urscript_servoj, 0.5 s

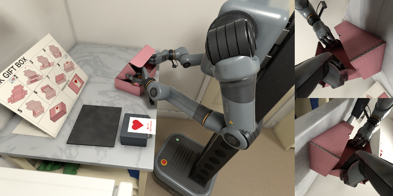R joints -17 33 -37 117 8 4 -75, 491 -85 114, 99 6 -12, -5 100 7, 2, tips 16 40 121, 25 58 124, 6 59 123, -14 60 121. L joints -35 7 -28 115 -34 8 -56, 464 123 119, 96 26 -12, -27 96 -8, 0, tips 18 -41 121, 24 -55 123, 6 -55 123, -13 -55 121. Torso joints 735. Base. Camera 33 660 646, 35 -61 -71, -84 -55 6
servoj([-0.2923, 0.5759, -0.6523, 2.0361, 0.1323, 0.0694, -1.3103]) # right
rq_move(249) # right
set_thumb([0.016, 0.040, 0.121]) # right
set_index([0.025, 0.058, 0.124]) # right
set_middle([0.006, 0.059, 0.123]) # right
set_ring([-0.014, 0.060, 0.121]) # right
servoj([-0.6141, 0.1234, -0.4887, 2.0031, -0.5932, 0.1323, -0.9699]) # left
rq_move(255) # left
set_thumb([0.018, -0.041, 0.121]) # left
set_index([0.024, -0.055, 0.123]) # left
set_middle([0.006, -0.055, 0.123]) # left
set_ring([-0.013, -0.055, 0.121]) # left
set_torso([0.735])
set_base([0.000, 0.000, 0.0000])

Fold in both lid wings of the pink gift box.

servoj([-0.5037, 0.6548, -0.6340, 2.1673, 0.0874, 0.1203, -1.3093]) # right
rq_move(208) # right
set_thumb([0.018, 0.028, 0.123]) # right
set_index([0.025, 0.065, 0.125]) # right
set_middle([0.006, 0.067, 0.124]) # right
set_ring([-0.014, 0.068, 0.120]) # right
servoj([-0.6117, 0.1220, -0.4880, 2.0010, -0.5921, 0.1313, -0.9693]) # left
set_thumb([0.022, -0.061, 0.112]) # left
set_index([0.023, -0.042, 0.117]) # left
set_middle([0.006, -0.050, 0.121]) # left
set_ring([-0.013, -0.052, 0.120]) # left
set_base([0.000, 0.000, -0.0005])
